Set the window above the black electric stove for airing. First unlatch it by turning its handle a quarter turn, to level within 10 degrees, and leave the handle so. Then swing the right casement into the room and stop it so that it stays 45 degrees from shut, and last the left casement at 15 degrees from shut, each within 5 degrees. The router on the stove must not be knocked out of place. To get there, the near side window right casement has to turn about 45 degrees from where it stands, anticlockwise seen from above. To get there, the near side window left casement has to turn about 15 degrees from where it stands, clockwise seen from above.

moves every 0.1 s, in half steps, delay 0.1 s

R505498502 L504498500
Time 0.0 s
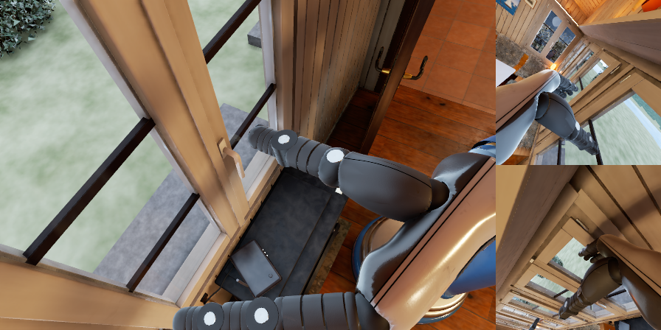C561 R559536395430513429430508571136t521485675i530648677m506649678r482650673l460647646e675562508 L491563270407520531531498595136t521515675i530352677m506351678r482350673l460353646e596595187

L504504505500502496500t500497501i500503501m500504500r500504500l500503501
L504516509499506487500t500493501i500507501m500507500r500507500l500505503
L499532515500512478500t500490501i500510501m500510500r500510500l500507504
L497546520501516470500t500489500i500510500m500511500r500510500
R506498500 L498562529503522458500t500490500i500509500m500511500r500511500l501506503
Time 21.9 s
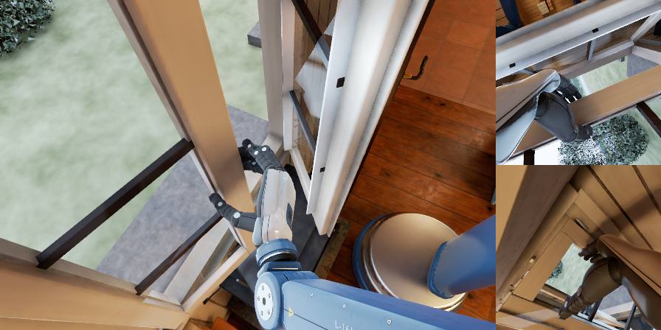C561 R559536395430513429430508571136t521484675i530648677m506649678r482650673l460647646e675561508 L475647321425530559438500421080t522485676i530384678m506383678r482383673l461369653e565539235

Lm500499500l500499500
hold
L510496494t500502500i500498500m500498500r500497500l500499500
L522496481t500506500i500494500m500494500r500494500l500496498
L538494459t500509500i500491500m500491500r500491500l500493497e520492490
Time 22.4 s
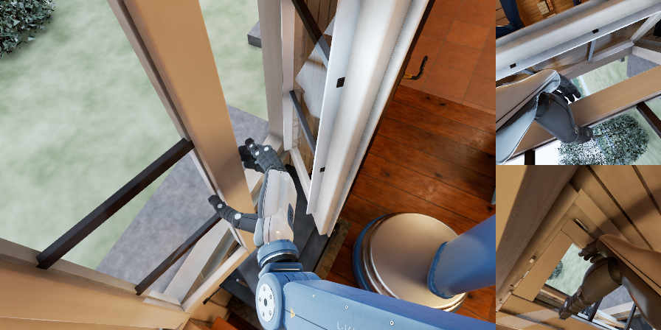C561 R559536396430513429430508571136t521484675i530648677m506649678r482650673l460647646e675561508 L476647321425530559438500421088t521488677i530379678m505379678r482378673l461366652e565539234

L551492439l499494497e530484488
L556486429l499496498e537478490
L554482423l499499500e536476494
L546478420500500500500l499498499e534476500
L537474419l499499500e532478500
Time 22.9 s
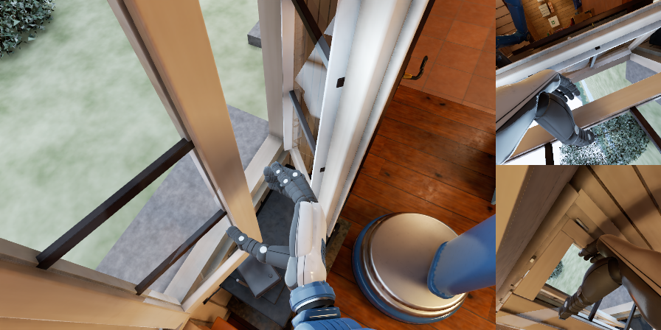C561 R559536395431513429430508571136t521484675i530648677m506649678r482650673l460647646e675561508 L489644303425529559438500421105t521496677i530371678m505371678r482370673l461363651e575533231

L527476427e533488491
L519480443l500502501e535500475
L512486465500500500500l500502501e528508472
L507490484l500502501e513506484
Ll500502501
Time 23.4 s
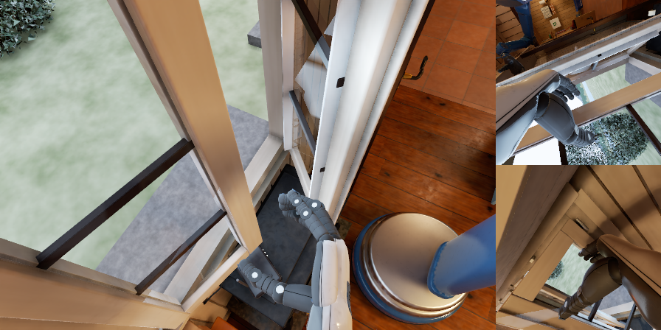C561 R559536395431513429430508571136t521484675i530648677m506649678r482650673l460647646e675562508 L494640288425529559438500422105t521497677i530371678m505371678r482370673l460364652e586530227

Ll500503501
hold
hold
hold
Ll500501500
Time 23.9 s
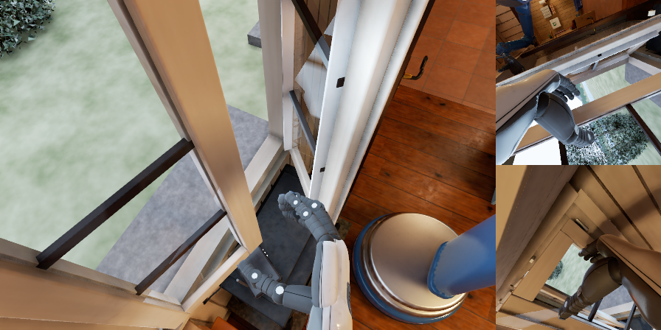C561 R559536396430513429430508571136t521484675i530648677m506649678r482650673l460647646e675562508 L494639288425529559438500421105t521497677i530371678m505371678r482370673l460367653e586530226

hold
Ll501500500
L504498500l500499500
hold
Ll500501501
Ll500500501
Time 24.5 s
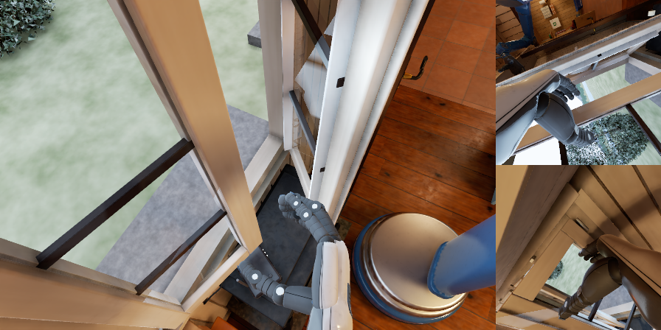C561 R559536395430513429430508571136t521484675i530648677m506649678r482650673l460647646e675562508 L494639287425529559438500421105t521497677i530371678m505371678r482370673l461367653e586531226

hold
hold
hold
hold
hold
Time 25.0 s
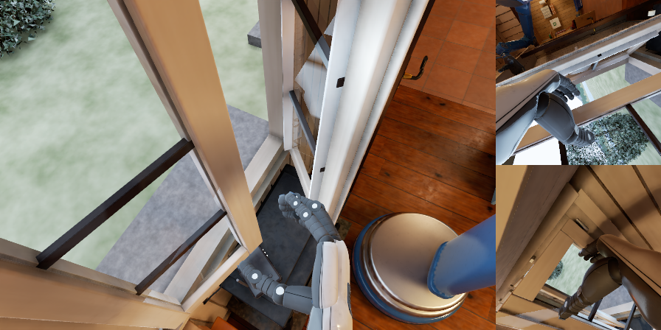C561 R559536395430513429430508571136t521484675i530648677m506649678r482650673l460647646e675562508 L494639288425529559438500421105t521497677i530371678m505371678r482370673l461368653e586531226

done
